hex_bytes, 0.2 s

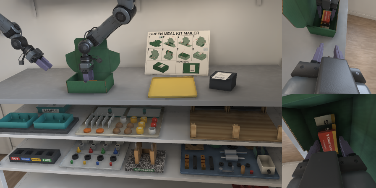R -340 484 1489, 0 100 0, 16 0 99, 67. L -572 380 1492, 70 71 -12, -17 0 -99, 37. Base. Camera 534, -2 36 93, 100 6 0

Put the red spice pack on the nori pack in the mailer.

7FC7F88008008008004918008008008008008009BC800800800
